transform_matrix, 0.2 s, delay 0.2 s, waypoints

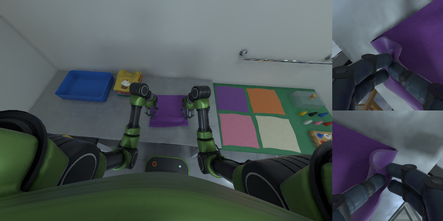R 430 -101 83, -38 -3 -93, -73 -61 32, 0, tips 0 -11 145, 12 7 147, -12 6 146. L 419 128 89, -38 -2 -93, 74 -60 -29, 0, tips 0 9 145, 12 -3 147, -12 -5 147. Base. Head 5 62. Camera 97 6 784, 47 4 -88, 9 -100 0
right matrix: 0.570 -0.729 -0.379 0.430 -0.794 -0.607 -0.027 -0.101 -0.210 0.316 -0.925 0.083; gripper: 0.000; thumb: 0.000 -0.011 0.145; index: 0.012 0.007 0.147; middle: -0.012 0.006 0.146
left matrix: 0.552 0.745 -0.375 0.419 0.798 -0.602 -0.020 0.128 -0.241 -0.288 -0.927 0.089; gripper: 0.000; thumb: 0.000 0.009 0.145; index: 0.012 -0.003 0.147; middle: -0.012 -0.005 0.147
base: 0.000 0.000 0.000
head: 0.089 1.083

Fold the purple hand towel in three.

right matrix: 0.528 -0.716 -0.457 0.463 -0.814 -0.579 -0.034 -0.098 -0.240 0.390 -0.889 0.056; thumb: 0.000 0.007 0.137; index: 0.012 -0.007 0.141; middle: -0.012 -0.006 0.141
left matrix: 0.501 0.734 -0.459 0.457 0.817 -0.575 -0.027 0.131 -0.284 -0.361 -0.888 0.059; thumb: 0.000 -0.008 0.137; index: 0.012 0.009 0.140; middle: -0.012 0.008 0.141
head: 0.098 1.084
